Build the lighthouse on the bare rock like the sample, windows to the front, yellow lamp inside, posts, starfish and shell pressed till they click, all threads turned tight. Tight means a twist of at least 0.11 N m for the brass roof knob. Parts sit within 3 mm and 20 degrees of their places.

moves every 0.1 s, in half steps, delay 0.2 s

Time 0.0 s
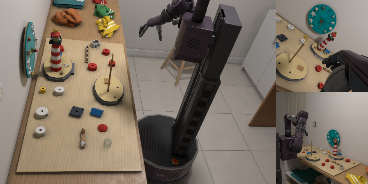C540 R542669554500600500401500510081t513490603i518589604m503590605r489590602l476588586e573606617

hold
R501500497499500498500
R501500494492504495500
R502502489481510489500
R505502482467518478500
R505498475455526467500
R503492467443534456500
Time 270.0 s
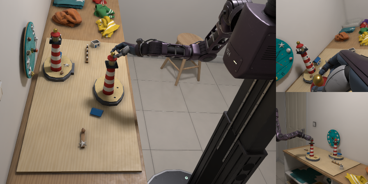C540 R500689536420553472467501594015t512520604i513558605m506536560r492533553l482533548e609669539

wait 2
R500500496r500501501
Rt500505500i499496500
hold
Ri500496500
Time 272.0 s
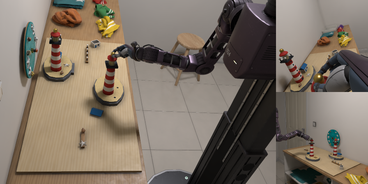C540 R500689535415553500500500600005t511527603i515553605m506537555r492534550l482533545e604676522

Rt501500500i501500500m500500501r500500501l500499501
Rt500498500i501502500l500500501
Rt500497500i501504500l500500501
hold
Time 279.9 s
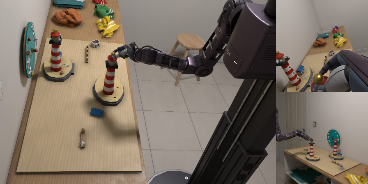C540 R500689535415553504504501600011t511523604i513557606m506536555r492534550l482534545e602676518

Rm500500505l501499503
Rm500500504r500500502l501499503
R499498498502498499500t501499501
R500498500500486500500m500500502r500500502
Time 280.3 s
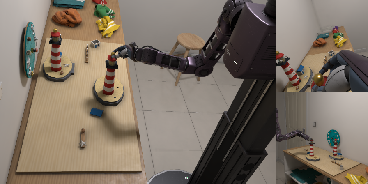C540 R500689535415553504504500600015t512521604i513559606m506536560r492533552l482533548e602676518

R499498503500472500500l500500501
R502500503500464500500r500500502
R500500504501462502500
R502500503500462500500e521472577
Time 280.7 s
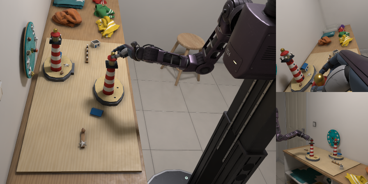C540 R500689536416553491489500599015t513520605i513559606m506536562r492533555l482532550e606675526

R501498502500462500500
R498498501500464500500
R498498501500462500500
R499500503500462500500
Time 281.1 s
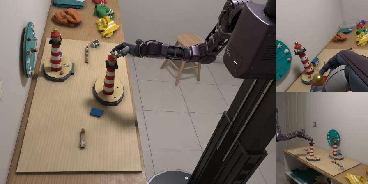C540 R500689536420553472467500595015t513520605i513559606m506536562r492533556l482532550e609671537

R498498504500462500500
R498500504500462500500
R498498501500464500500
R498500501500478500500
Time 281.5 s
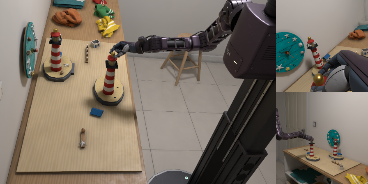C540 R500689536431553451442500581015t513520605i513559606m506536562r492533556l482532550e609660554

R500500500500490500500
hold
hold
hold
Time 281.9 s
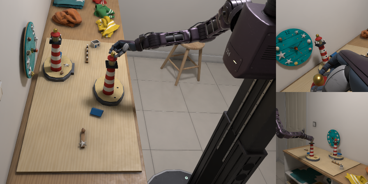C540 R500689536436552444434500575015t513520605i513559606m506536562r492533556l482532550e608655558

R501498497
Rt500506500i500494500
hold
R501500497t500506500i500494500
Rt500504499i500495499
